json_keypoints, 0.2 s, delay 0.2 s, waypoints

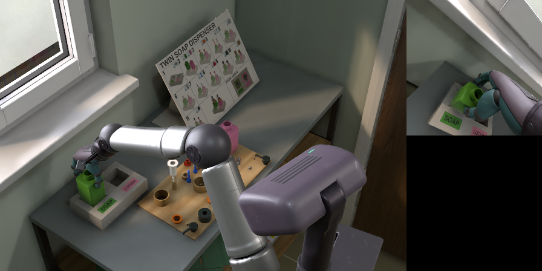R 679 -187 127, 0 1 -100, 98 -17 0, 52, tips 16 13 125, 24 80 125, 6 79 125, -10 43 56, -22 41 51. Base. Camera -155 716 1354, 34 -66 -67, -89 -45 -1
{"arm": {"points": [678.8, -188.0, 247.3, 643.5, -181.0, 127.3, 714.1, -193.5, 127.3], "thumb": [16.2, 12.6, 124.6], "index": [23.9, 79.6, 125.5], "middle": [6.0, 79.2, 125.3], "ring": [-9.9, 42.6, 56.0], "little": [-21.7, 41.4, 51.1]}, "base": [0.0, 0.0, 0.000]}

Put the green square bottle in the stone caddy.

{"arm": {"points": [679.0, -188.5, 236.6, 651.9, -183.2, 116.6, 706.2, -192.9, 116.6], "thumb": [21.2, 68.3, 100.6], "index": [21.3, 50.5, 117.9], "middle": [5.0, 51.2, 114.8], "ring": [-10.0, 42.0, 56.2], "little": [-21.0, 40.6, 51.9]}, "base": [0.5, 0.5, 0.000]}
